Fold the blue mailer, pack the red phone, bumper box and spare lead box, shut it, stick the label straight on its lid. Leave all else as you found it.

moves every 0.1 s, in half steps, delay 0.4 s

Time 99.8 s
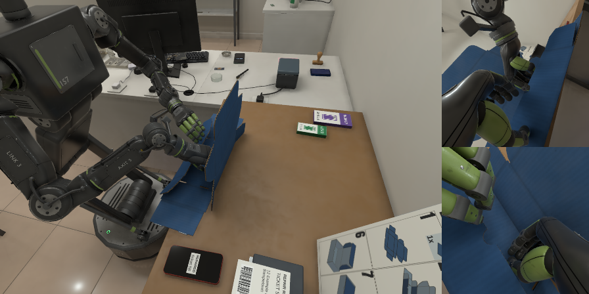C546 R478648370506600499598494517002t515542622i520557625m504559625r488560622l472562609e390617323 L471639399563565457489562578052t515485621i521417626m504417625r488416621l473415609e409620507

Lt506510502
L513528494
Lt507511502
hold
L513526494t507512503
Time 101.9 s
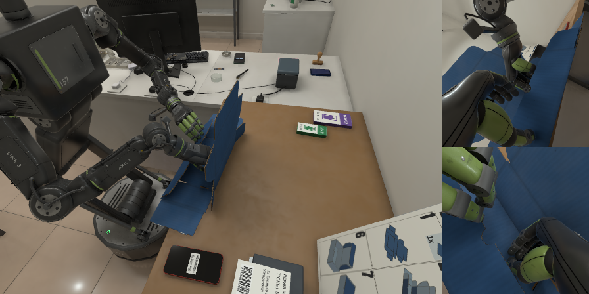C546 R478648370506600500598494518002t516541622i520557625m504559625r488560622l472562609e390617323 L471636399562566458489561578064t521497625i521417626m504417625r488416621l473415609e410619507

L448506514t494489500
L475504505t496491500
hold
hold
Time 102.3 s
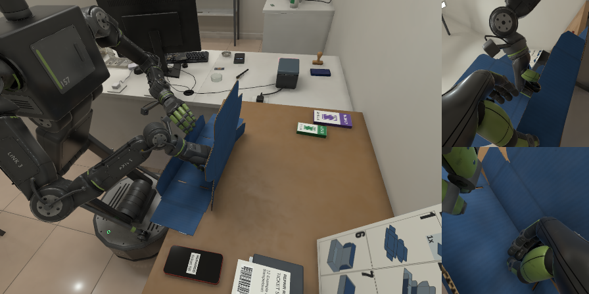C546 R478648370505600500598495518002t516541622i520557625m504559625r488560622l472562609e390617323 L462630402563564456489563577068t520500624i521417626m504417625r488416621l473415609e406617512

hold
L501502498
R491524496 L502496504500502500500
R489506498498496506500t500492502i501504501m500502500r500502500l500502500 L515468529500508500500
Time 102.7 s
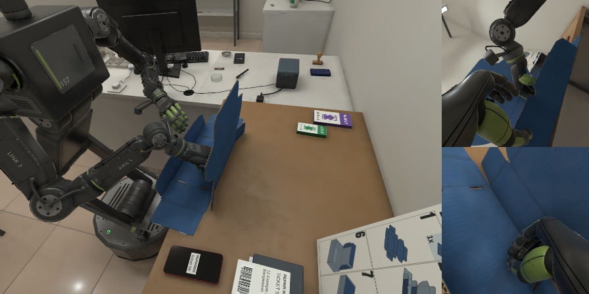C546 R478648370506600500598495518002t516541622i520557625m504559625r488560622l472562609e390617323 L457630403563564456489563577057t515490624i521417626m504417625r488416621l473415609e399618514

R491486499498492506500t499489502i501506501m500505500r500504500l500504500 L530442553501512503500t500495500i500504500m500504500r500505500l500504500
R493482503498484506500t500485501i500511500m500511500r500510500l501509500 L540456548498504513500
R494484506501476506500t500493501i500505500m500505501r500505500l500505500 L544482531498490525500i500502500m500501500r500506500l500505500
R492492504503474507500t500488500i500511500m500511500r500511500l500511500 L546496521497482529500t501484498i500508499m500505499r500506500l500505500
R492494504503472507500t500495500i500504500m500504500r500504500l500505500 L547498519496478531500t500491500i500511500m500510500l500508500
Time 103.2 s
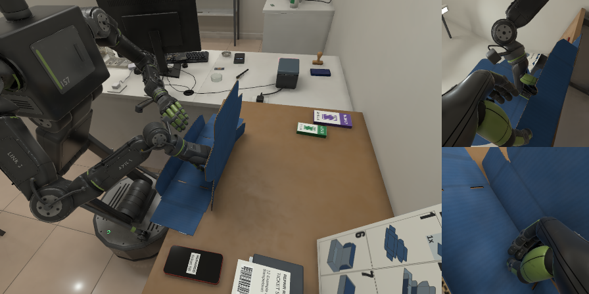C546 R477648369504600499598496519006t515538623i521560625m504560625r488561622l472562609e390617323 L458628406562564455491563577057t515489624i521417626m504417625r488416621l473415609e402614518

R494496506501472506500t500489500i500511500m500511500r500511500l500511500 L547498519498478532500t500493499i500505499m500504499r500505500l500505500
R494498506501474506500t500496500i500504500m500503500r500503500l500503500 L549500520498480532500t501486497i500509498m500506499r500507500l500506500
R497502505502480504500t500491500i500508500m500508500r500508500l500508499 L549500520497480529500t499499500i500505500m500504500r500505500l500504500
R496510502502484504500 L549498520497480529500t499496501i500508501m500509501r500509500l500509500
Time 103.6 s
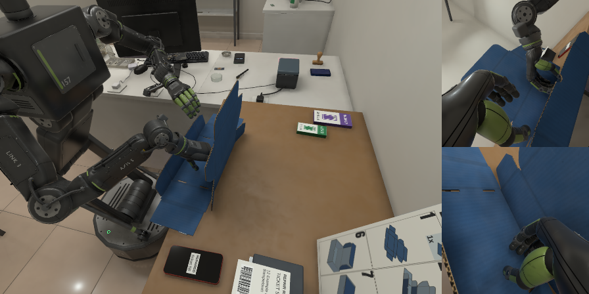C546 R476645371499600500594501534029t515525625i521569626m504569626r488570622l472571610e393614320 L468622414553573456478562575044t516481624i521422626m504421625r488423621l473421610e411603525

R496522502m500505500 L549498520498480532500t499498502i500507501m500510501r500505500l500505500
R497528501i500502500 L546498521498480532500t500496499i500502499m500501499r500505500l500504500
R496524499500496500500 L540500516495480530500t500499501i500503500m500504500r500504500l500504500e526484493
R494522498498492503500 L533502512491480528500t500497499i500503499m500502499r500505500l500505500
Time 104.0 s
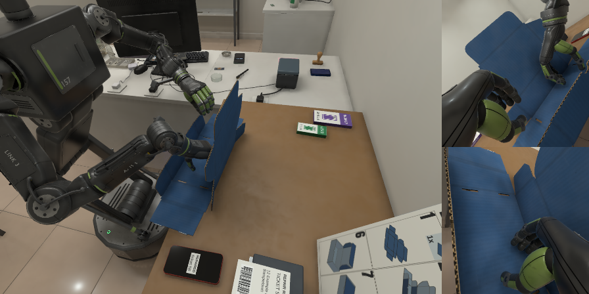C546 R475645372495600500586504551047t515516625i521578626m504578626r488578622l472580610e395611319 L478623419540583461452555568021t516468622i521434624m504430624r488431621l473429610e418599524

R494522498498490506500i500503500m500504501 L531504511492480526500t501486496i500509498m500506499
R494520498498490506500i500503500m500505501 L533504512492480526500t500497499i500501500m500501500
R493520500497490505500m500506502 L533504512491480525500t501493498i500503499m500501500
R493520500497492505500i501504501m501507502 L530502513491480525500t499505503i500498502m500502501r500501500l500501500
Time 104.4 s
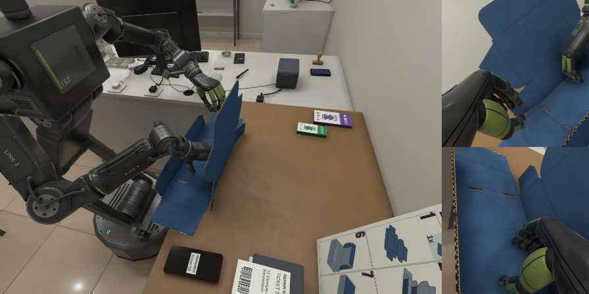C546 R476647372497600502583502555054t515511624i521580625m504579624r488582622l472585609e395612319 L488623423525590464430543557014t515467624i521439625m504436625r488437622l472436610e424595522

R492522502496492507500i501504501 L530502513491480525500t500500501i500501500m500501500
R492524502496492507500m501508502 L528504511492482526500t499504502i500499501m500502501r500501500
R491530503m500509502 L531504511491482528500t500497499i500502499m500501499
R491536503i501504501 L529502510491482525500t500502500i500498500m500499500
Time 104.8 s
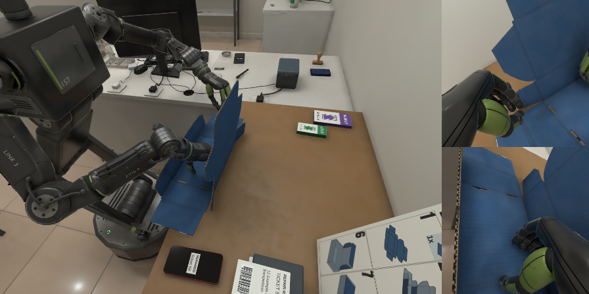C546 R476648372497600502579501561054t515511624i520581625m504579624r488582622l472585609e395611318 L494624426512591460415531543002t516460622i521444624m504440625r488441621l472439610e427595520

Ri502505501m500510502 L517502507496488514500t500502500i500499500m500501500
Rt500501500i502506501 L507502504499496504500t500503501i500499501
Rm500510502 Lm500501500
Ri502507501m500510502
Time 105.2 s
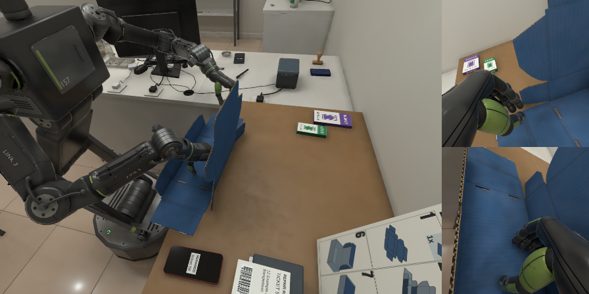C546 R476648372498600501577501564054t515511624i520581625m504580624r488582622l472585609e395611318 L501625428500589454405515528003t515461624i521444625m504443625r488442621l472440610e431595517

R489536502i503507501m500511502
Ri503508501
hold
Ri503508500
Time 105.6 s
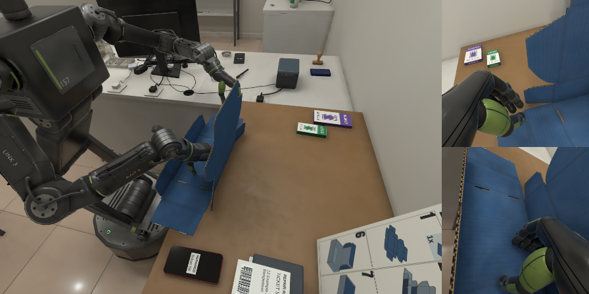C546 R476648372498600502577500564055t515511624i520580625m504581625r488582622l472585609e395611318 L502625429497588452403509523005t515464624i521443626m504443625r488442621l472440610e432595516

Rm499510502
Ri503508500
L502500501
R491536503496498509500m500510503
L520506492497502501500
L554516476491506503500
R492536502i501505500 L581524464486512503500
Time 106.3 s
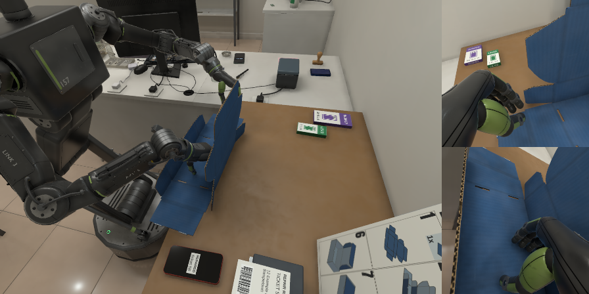C546 R476648372498600502577500564056t515511624i522583625m504582625r488582622l472585609e395611318 L502625429497588452403509523005t515464624i521443625m504443625r488442621l472440610e432595516

Ri500505500 L588526460484512502500
Rt501501500 L573528462484510502500
L547534464488506500500
Ri499504501m501511504 L522540467492504497500
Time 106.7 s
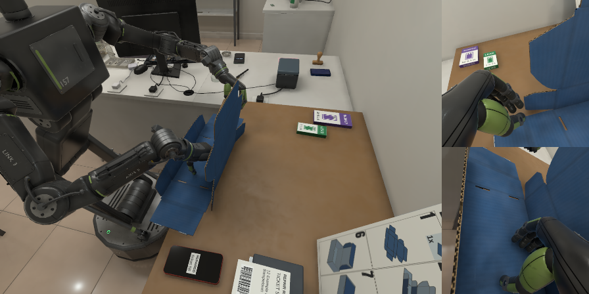C546 R476648372498600502576500565057t515511624i522584625m504582625r488582622l472585609e395611318 L510627426494585448404509526005t515464624i521443625m504443625r488442621l472440610e434596512

L503544466492502497500
L481538478493500496500
Ri498504500m501512503 L457518500496498492500
L440504518498498489500
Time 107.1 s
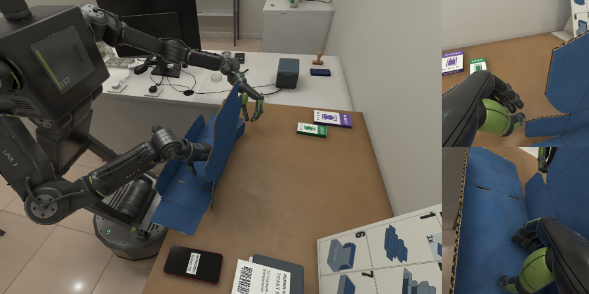C546 R476648372498600502576500565057t515511624i522584625m504582625r488582622l472585609e395611318 L523634417489580441406511532005t515463624i521443625m504443625r488442621l472440610e442599497

L434502524498498482500e451508568
Rm501513503 L434500517498498477500e444512559
L431498503502498475500e437530538
Ri498503499m502513503 L433498485506496473500
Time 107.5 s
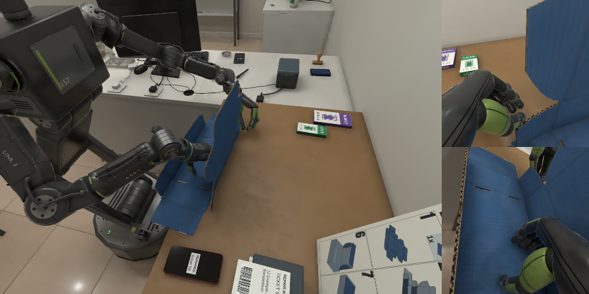C546 R476648372499600502576499565056t515511624i522583626m504581625r488582622l472585609e395611318 L517640415493578438407517532005t515463624i521443625m504443625r488442621l472440610e438604496

Ri498502499 L439498469508494474500t500501501
Rm502513503 L449498457509492475500
Ri501498500 L461500446511492479500
Ri501497500m501514503 L476500439510494485500
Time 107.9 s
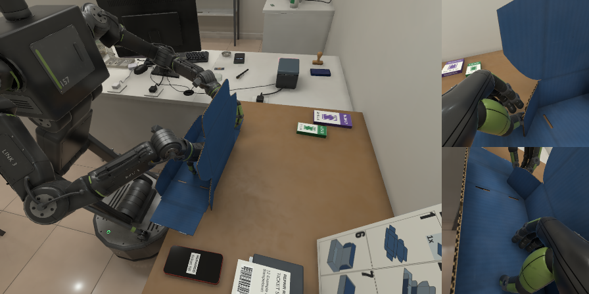C546 R476648372499600502576500565056t515511624i521584626m503582625r488582622l472585609e395611318 L502640417508579439411533530004t515463624i521443625m504443625r488442621l472440610e426608508

L492500432505496489500
Rt499501500 L507502442501498491500
L518502462t500499499
Rm501514503 L525502473
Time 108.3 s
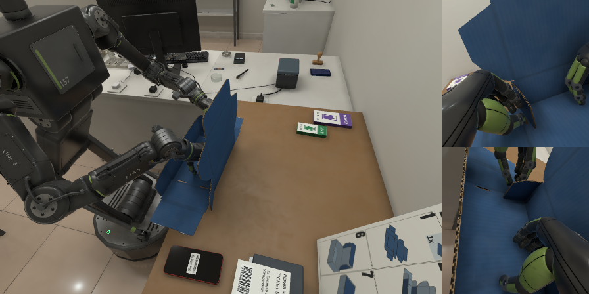C546 R476648372499600501576500565057t515511624i520585625m504582625r488582622l472585609e395611318 L492639408525580445416546528006t515464625i521443626m504443625r488442621l472440610e412622500

Rm501514504 L527502477
Ri501499501m501515504 L520502484
Rt499500501 L510500492
Lm500499501
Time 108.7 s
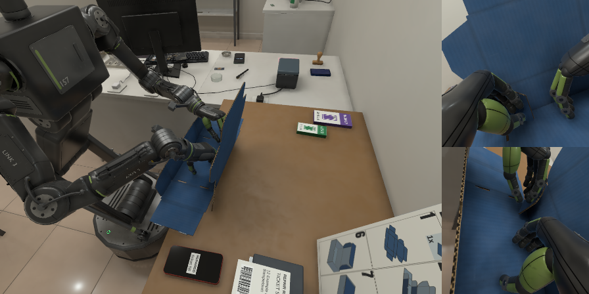C546 R476648372499600501576500565056t515512624i520583625m504582625r488582622l472585609e395611318 L494639397530579447418550528004t515463624i521444625m504443625r488442621l472440610e410628487

Rt499500500
Lm499498501
hold
Rm501516503
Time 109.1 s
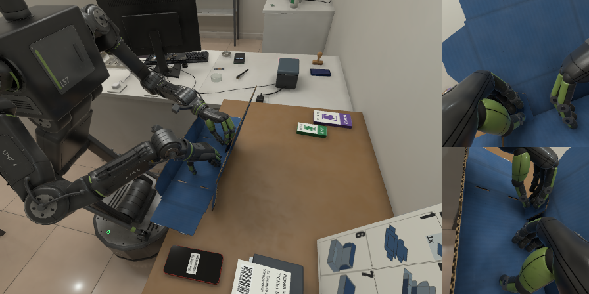C546 R476648372499600502576500565056t515512625i521583626m504582625r488582622l472585609e395611318 L497639394530579447418550528004t515463624i521443625m504444625r488442621l472440610e414627483

Rt499499500i501499499 L504502501
hold
L506500499
Ri499501500m501516503 L506500499m500498501
Lm501498501
Rm501517503 L504502501
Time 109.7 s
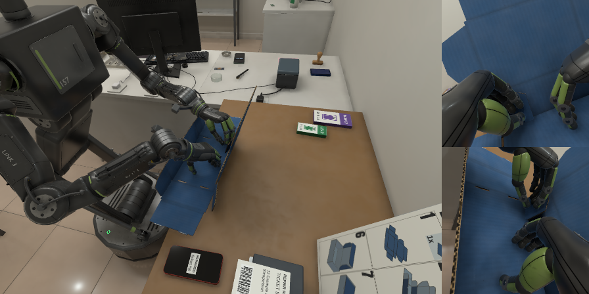C546 R476648372499600502576500564056t515512625i521582626m504582625r488582622l472585609e395611318 L497639394530579447418550528004t515463624i521443625m503443625r488442621l472440610e414627483

L506502499
L506502499m500499500
hold
Rt498498500 L504500501
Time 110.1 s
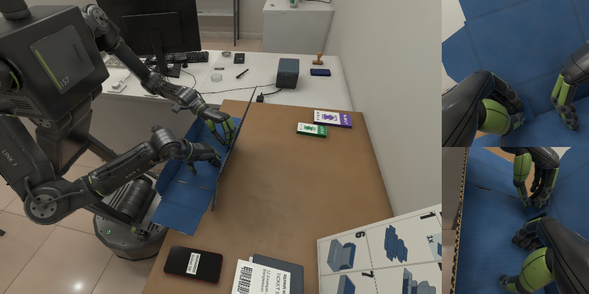C546 R476648372499600501576500565056t515512625i521582625m504582625r488582622l472585609e395611318 L497639394530579447418550528004t515463624i521443625m504443626r488442621l472440610e414627483

hold
Rm501518503 L506502499
L506502499
hold
hold
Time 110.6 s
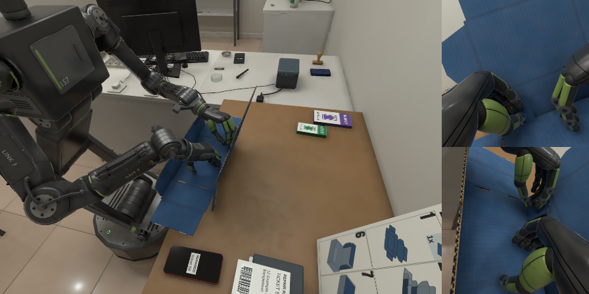C546 R476648372499600501576500564056t515512625i521582625m504582625r488582622l472585609e395611318 L498639394530579447418550528004t515463624i521443625m504443625r488442621l472440610e414627483

L506502499
Lm499497501
hold
L504502501
Rt499498499
hold
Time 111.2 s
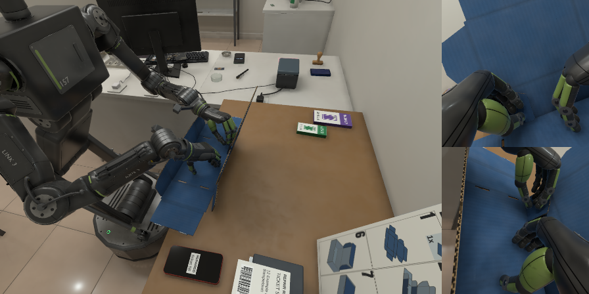C546 R476648372499600501576500564056t515512625i521582625m504582625r488582622l472585609e395611318 L498639394530579447418550528004t515463624i521443625m504444625r488442621l472440610e415627482

Rt500498500m501518503 L495502508
Rt501500500 L477502523m500496501
Rt501501501 L469502537501500503500m500498501
L475502546502502504500
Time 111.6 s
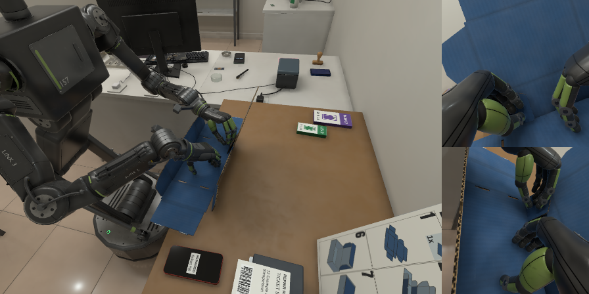C546 R476648372499600501576500564056t514511624i521582625m504583625r488582622l472585609e395611318 L498639393530579447418550528004t515463624i521443625m504444625r488442621l472440610e415627482

Rt501502500 L489502550500502507500m500502500
L503502554498502511500
Rt502502500 L513502554497504512500m500502499
L520502554496506514500
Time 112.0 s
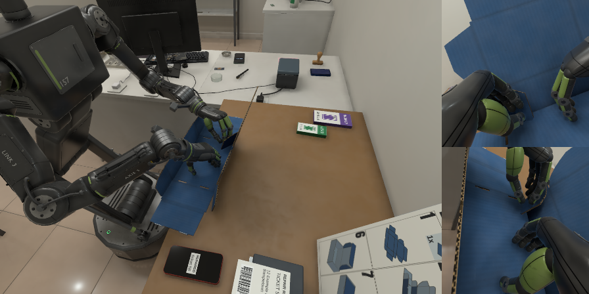C546 R476648372499600502576499565058t514510624i521582625m504583625r488582622l472585609e395611318 L494639398530579447418550528006t515463624i521443625m504440626r488442621l472440610e411628487

L535488556498504521500
L557466559507502529500
L573450553511500534500
L581446541511500534500
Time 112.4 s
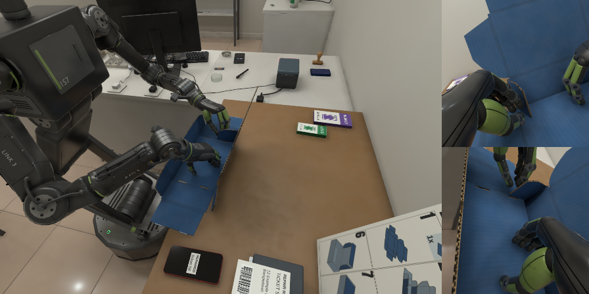C546 R476648372499600501576500565057t515511624i521582625m504583625r488582622l472585609e395611318 L492639409524581446415544529005t515463624i521443625m504442626r488442621l472440610e411623499

Rm500517503 L586448518507500529500
L594450492504502524500
L588454464501502517500
L572456445502500511500
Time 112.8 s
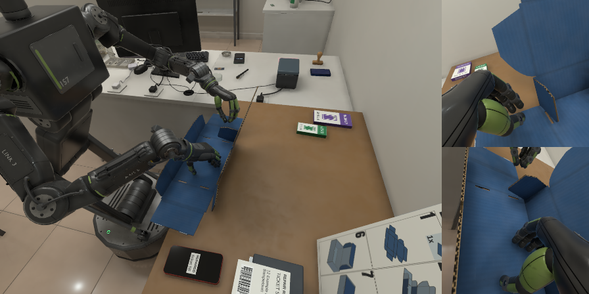C546 R476648372499600501576500565057t515511624i521582625m504583625r488582622l472585609e395611318 L502633421507585448409526531004t515463624i521443625m504443625r488442621l472440610e425608509

L535466439503500507500
Rt502502500 L490480443
L461492460500498500500
L454496489
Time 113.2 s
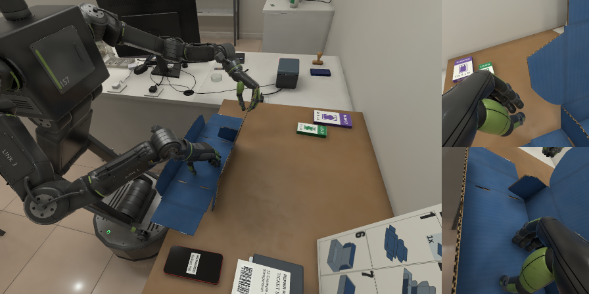C546 R476648372499600501576500565057t515511624i521582625m504583625r488582622l472585609e395611318 L521622421490586451406508533004t515463624i521443625m504443625r488442621l472440610e443597497

L455500511t501501501
L457500515
L460500514
L461500515t502501500
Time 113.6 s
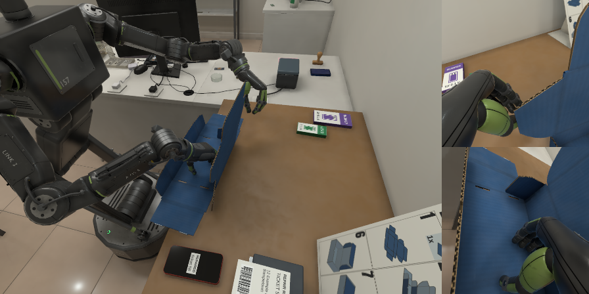C546 R476648372499600501576500565057t515511624i521582625m504583625r488582622l472585609e395611318 L521617409487587452406505533004t514463624i521443625m504443625r488442621l472440610e448595489

L477502513
L504500512
L522502531e499488516
Rm501517503 L526506562e491484535
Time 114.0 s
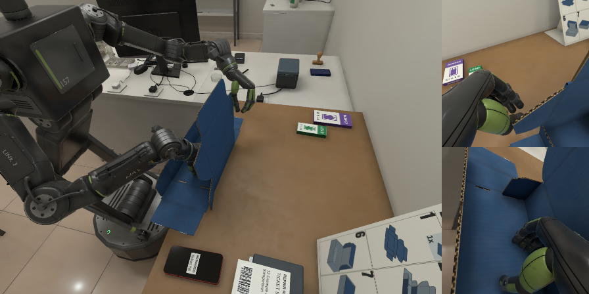C546 R476648372499600501576500565056t515511624i521582625m504582625r488582622l472585609e395611318 L512617412488587451406505532004t514463625i521443625m504443625r488442621l472440610e443598496

L499512571504500498500t500502500
L456520552511498490500t499501500
Rm500517503 L425522530516498487500t499500500
Rt500502500 L416522519515500488500t499499500
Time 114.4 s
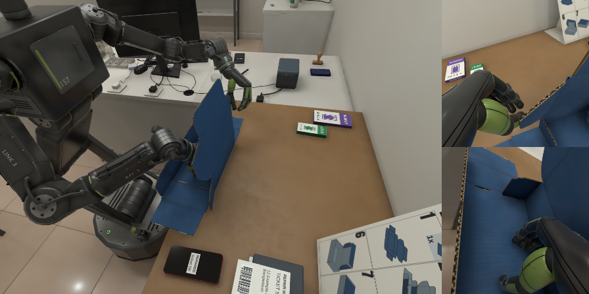C546 R476648372499600501576500565056t515511624i521582625m504583625r488582622l472585609e395611318 L510617416488587451406505533004t516463624i521443625m504443625r488442621l472440610e442597500

Rt500502500 L416520512513500492500
Rt501501501 L415518502510498495500
Rm501516503 L412516495508500498500
Rt501501501 L412516495507500500500
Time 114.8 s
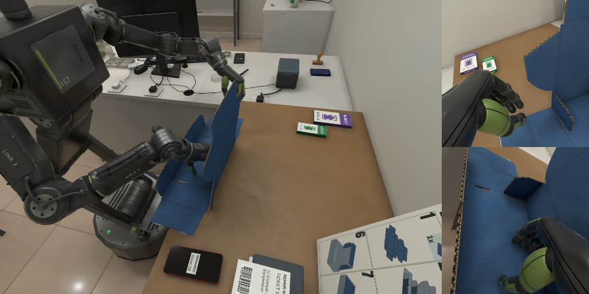C546 R476648372499600501576500565056t515511624i521582625m504582625r488582622l472585609e395611318 L503621428494590458406509532006t515464624i521443625m504443625r488442621l472440610e434596512

L415516502
L415514509502500501500
L436512510
Rt500500499 L469506504
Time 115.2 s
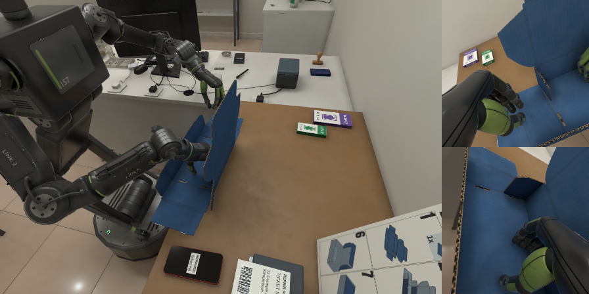C546 R476648372499600501576500565056t515512625i521582625m504583625r488582622l472585609e395611318 L483625430499594465406511532005t515463624i521443625m504443625r488442621l472440610e425597520

Rm501515503
hold
hold
hold
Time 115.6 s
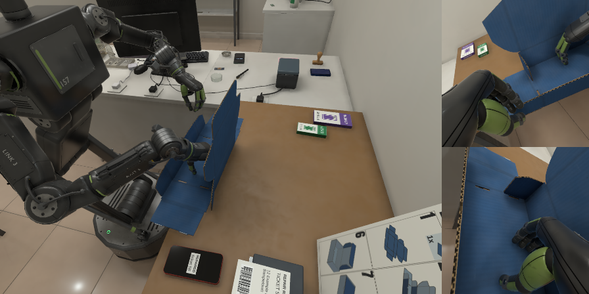C546 R476648372498600501576501565056t515512625i521582625m504583625r488582622l472585609e396610318 L465628431500595467406511532005t515463624i521443625m504443625r488442621l472440610e416597526

L503528502495500485500
Ri500500501m501515504 L502556504489498469500
L497566505486498462500
Rm501514504 L501562503486500462500
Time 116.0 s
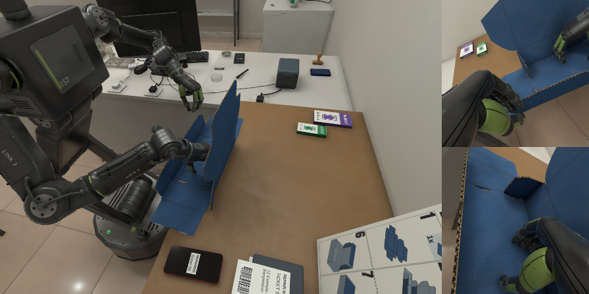C546 R476648372499600501576500565056t515511624i521582625m504583625r488582622l472585609e395611318 L464628431499595467406510532005t515463624i521443625m504443625r488442621l472440610e416597526

Ri501501500 L516550498489500466500
L532538492491500473500e457544474
L550522482495500485500e501534469
L559508472e540520469
